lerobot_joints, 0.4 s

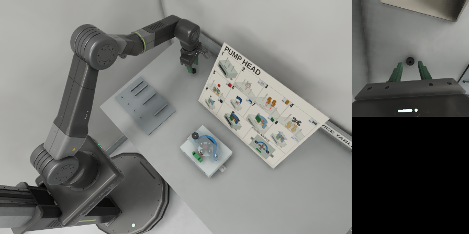R joints -6 63 51 0 66 81, 735 9 47, 0 0 -100, -97 -26 0, 42. Torso joints 487. Camera 347 -483 941, 16 37 -91, 72 -68 -15
{"j1.pos": -6.3, "j2.pos": 62.5, "j3.pos": 50.9, "j4.pos": -0.2, "j5.pos": 66.4, "j6.pos": 81.2, "grip.pos": 38, "t1.pos": 487.1}

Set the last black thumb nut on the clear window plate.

{"j1.pos": -6.4, "j2.pos": 64.5, "j3.pos": 51.2, "j4.pos": -0.2, "j5.pos": 64.2, "j6.pos": 81.2, "grip.pos": 38, "t1.pos": 487.2}
